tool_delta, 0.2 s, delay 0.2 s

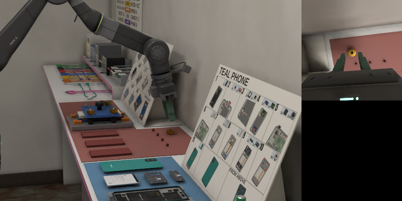R 71 435 1614, 22 97 5, 24 0 -97, 37. Base. Camera 498, 0 23 97, 100 -1 0

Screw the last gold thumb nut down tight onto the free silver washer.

R500500504501501497500 B500500500
